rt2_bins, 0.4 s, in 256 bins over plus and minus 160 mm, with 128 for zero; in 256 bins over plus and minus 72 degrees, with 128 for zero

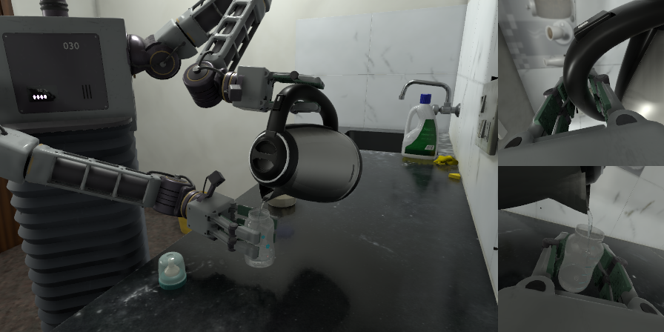R 570 373 82, 79 60 -13, 60 -80 -1, 52. L 514 498 323, 65 75 -8, 15 -23 -96, 32. Camera 1088 192 377, -91 29 -29, 31 95 -3

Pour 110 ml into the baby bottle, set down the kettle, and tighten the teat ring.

0 128 128 128 128 128 128 159 128 128 128 128 128 128 205
